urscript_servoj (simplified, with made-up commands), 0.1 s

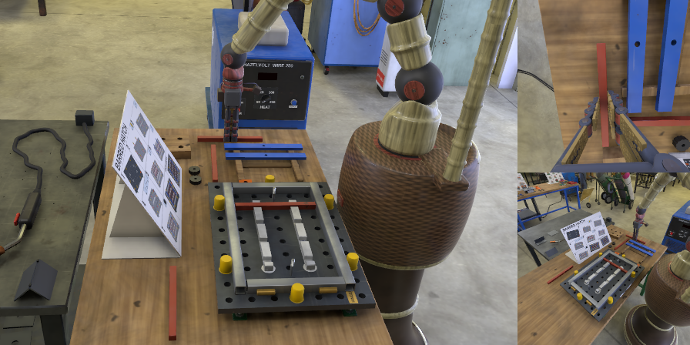R joints 33 25 35 86 0 33 -33, 514 -311 35, -1 0 -100, 0 100 0, 15. Torso joints 290. Base. Camera 695 1383 933, -14 -84 -52, -99 12 7
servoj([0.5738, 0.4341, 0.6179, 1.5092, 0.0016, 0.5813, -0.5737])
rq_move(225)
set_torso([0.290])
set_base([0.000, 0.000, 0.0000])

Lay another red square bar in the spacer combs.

servoj([0.5631, 0.3629, 0.5962, 1.5466, 0.0012, 0.6354, -0.5626])
rq_move(255)
set_base([0.000, 0.000, -0.0002])
